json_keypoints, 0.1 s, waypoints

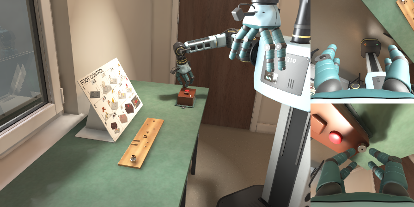R 138 -627 92, -30 -5 -95, 16 -99 0, 29, tips 19 -23 131, 19 22 131, -19 22 131, -19 -22 131. L 468 186 452, 0 0 -100, 0 -100 0, 112, tips 19 66 131, 19 -66 131, -19 -66 131, -19 66 131. Base. Camera 1004 686 617, -41 -82 -39, -90 44 2
{"right": {"points": [174.1, -620.8, 206.5, 133.7, -602.8, 92.3, 141.7, -651.1, 92.4], "thumb": [18.8, -22.7, 131.0], "index": [18.6, 22.5, 130.7], "middle": [-18.6, 22.1, 131.1], "ring": [-18.6, -21.8, 130.7]}, "left": {"points": [468.4, 185.9, 572.5, 468.1, 120.3, 452.4, 468.2, 252.0, 452.6], "thumb": [18.6, 66.1, 131.0], "index": [18.6, -66.1, 131.0], "middle": [-18.6, -66.1, 131.0], "ring": [-18.6, 66.1, 131.0]}, "base": [0.0, 0.0, 0.000]}

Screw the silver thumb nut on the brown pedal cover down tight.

{"right": {"points": [167.6, -609.8, 202.4, 123.7, -617.0, 88.3, 157.1, -653.0, 88.3], "thumb": [18.9, -22.5, 131.0], "index": [18.6, 22.5, 131.1], "middle": [-18.6, 22.1, 130.7]}, "left": {"points": [468.4, 186.4, 572.5, 468.3, 120.6, 452.5, 468.3, 252.3, 452.5]}, "base": [-0.1, -0.3, 0.000]}
